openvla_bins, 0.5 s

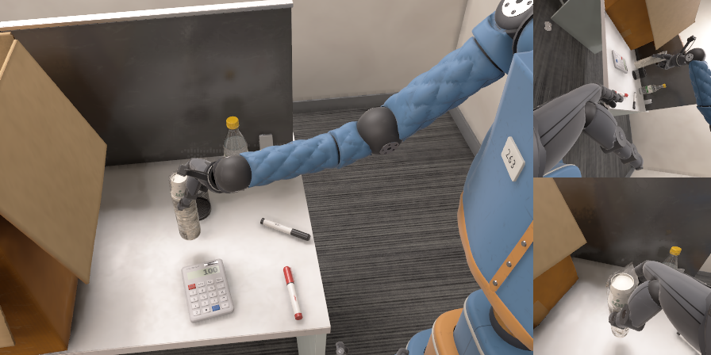R -188 38 1138, -53 64 56, -9 -70 71, 43, tips 17 16 124, 26 74 125, 6 76 125, -13 42 56. L 193 325 937, 28 -75 60, 83 -13 -54, 96, tips 17 13 122, 29 -106 123, 6 -107 125, -18 -107 121. Camera 1004, -5 -72 -70

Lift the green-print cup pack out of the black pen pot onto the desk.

130 148 148 127 128 128 75 128 128 128 128 128 128 128 128 128 128 128 128 128 128 128 128 128 128 255 128 128 128 128 128 128 128 128 128 128 128 128
